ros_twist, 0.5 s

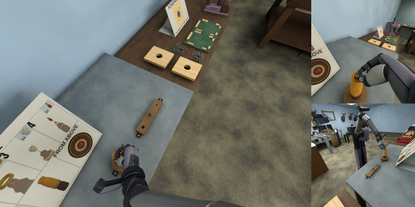R 545 -203 154, 64 11 -76, 18 -98 1, 0, tips 15 33 103, 14 45 103, 5 37 60, -8 34 54. Base. Camera 401 -162 689, 21 -45 -87, -88 -48 4

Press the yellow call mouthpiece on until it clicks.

twist: {linear: {x: -0.114, y: -0.021, z: 0.088}, angular: {x: 0.00, y: 0.00, z: 0.00}}
gripper: {position: 0.047}
thumb: {thumb_x: -0.001, thumb_y: -0.059, thumb_z: -0.001}
index: {index_x: -0.002, index_y: 0.057, index_z: -0.001}
middle: {middle_x: 0.000, middle_y: 0.000, middle_z: 0.003}
ring: {ring_x: 0.000, ring_y: 0.000, ring_z: 0.003}
cmd_vel: {linear: {x: 0.000, y: 0.000}, angular: {z: 0.000}}
